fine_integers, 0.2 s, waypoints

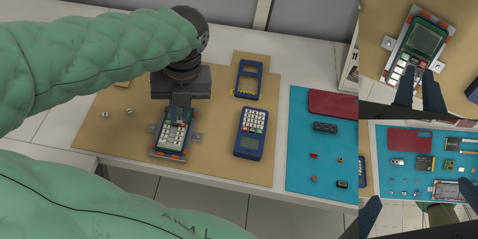R 593 82 1110, 0 0 -100, 0 -100 0, 110. L 594 495 872, 0 0 -100, -5 -100 0, 13. Base. Camera 98 547 1458, 64 -7 -77, -8 -100 2
59255,8199,110996,31390,2,-22,11000,59436,49497,87163,31402,-838,75,1288,0,0,0

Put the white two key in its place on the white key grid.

59284,8164,110981,31402,-1,-12,11000,59059,50378,86652,31140,-3919,55,1081,-5,3,4
